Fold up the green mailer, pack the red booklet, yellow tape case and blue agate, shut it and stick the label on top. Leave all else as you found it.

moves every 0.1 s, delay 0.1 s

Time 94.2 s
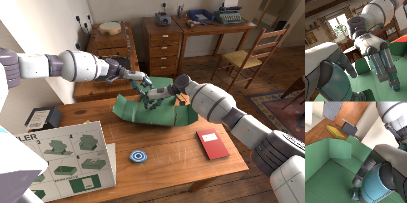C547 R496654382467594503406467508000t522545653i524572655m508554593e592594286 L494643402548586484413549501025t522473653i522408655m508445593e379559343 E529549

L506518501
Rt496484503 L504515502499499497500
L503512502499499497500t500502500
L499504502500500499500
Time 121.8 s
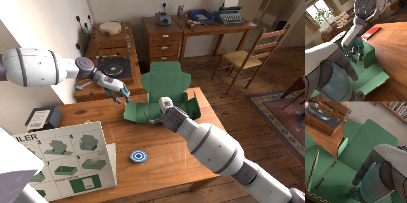C547 R516655372497596529495471595000t523545653i524572655m508554593e604620253 L460637377526597497404526512015t521467653i523418655m509445593e350542316 E529548

hold
R503512500t492474503 L504503501500499500500
R503502502 L511505500500497500500
R507491506500499498500e507491506 L520508498500495500500
R514482509500498499500t492479502e514483508 L528510496500494500500
R525482513500495499500t496492500 L531512494500493500500
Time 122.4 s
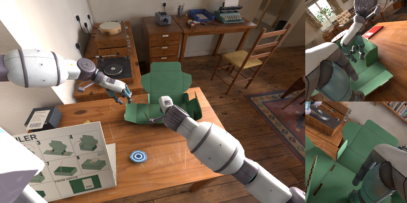C547 R517652373498596529494471596017t517525656i524572655m508554593e606616254 L465638376526597498404526508015t521467653i523418655m509445593e352543317 E529549

R534488514500493500500t504516499 L530513494500492500500e510502513
R539499513500492500500t506521498 L524516495500494500500e510504512
R537503512500492501500t505518498 L515518497501496500500e509505510
R529506510500494501500t503509498 L506521497
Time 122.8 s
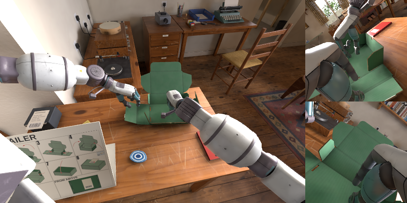C547 R530648378496596529486471595004t519538655i524572655m508554593e616607253 L476644375526597500403526499015t521467653i523418655m509445593e355545322 E529548

R518514505500496500500 L501520499500499500500
R507519502 L500519500
R502520500 L500519500
R500519500 L500518500
